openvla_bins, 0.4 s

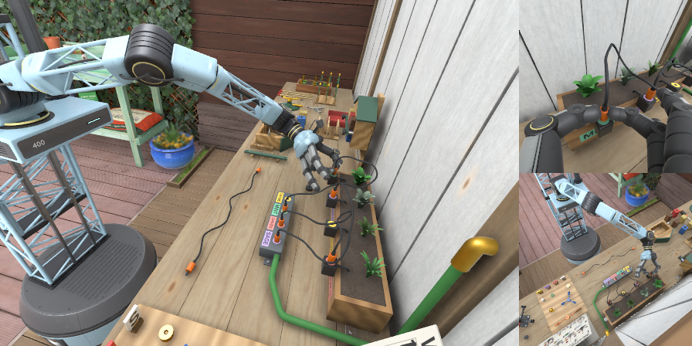R 254 -9 837, 63 70 -32, -71 35 -62, 8, tips 0 -18 157, 30 94 176, 0 13 160, -30 94 177. Camera 586, 5 -82 -56

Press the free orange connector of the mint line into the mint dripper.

127 131 130 128 128 128 0 128 128 128 128 128 128 128 128 128 128 128 128
